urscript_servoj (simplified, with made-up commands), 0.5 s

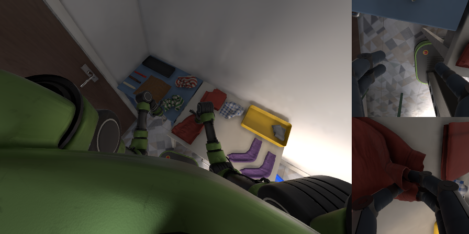R joints -27 2 99 6 -107 43, 483 -57 852, 50 -13 -86, 83 -22 51, 0, tips 0 -11 142, 12 3 146, -12 1 145. L joints 16 -10 111 38 -115 76, 372 244 860, 0 2 -100, -18 -98 -2, 75, tips 0 47 146, 12 -45 146, -12 -45 147. Torso joints 689. Base. Camera 88 19 1670, 37 12 -92, 31 -95 0
right: servoj([-0.4674, 0.0264, 1.7216, 0.1124, -1.8613, 0.7536])
right: rq_move(255)
right: set_thumb([0.000, -0.011, 0.142])
right: set_index([0.012, 0.003, 0.146])
right: set_middle([-0.012, 0.001, 0.145])
left: servoj([0.2851, -0.1747, 1.9451, 0.6714, -2.0155, 1.3256])
left: rq_move(104)
left: set_thumb([0.000, 0.047, 0.146])
left: set_index([0.012, -0.045, 0.146])
left: set_middle([-0.012, -0.045, 0.147])
set_torso([0.689])
set_base([0.000, 0.000, 0.0000])

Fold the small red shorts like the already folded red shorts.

right: servoj([-0.6306, -0.1172, 1.9181, -0.0346, -1.7656, 0.8915])
right: set_thumb([0.000, 0.012, 0.129])
right: set_index([0.012, -0.018, 0.133])
right: set_middle([-0.012, -0.019, 0.133])
left: servoj([0.2848, -0.1740, 1.9440, 0.6713, -2.0151, 1.3255])
left: rq_move(102)
left: set_middle([-0.012, -0.046, 0.147])
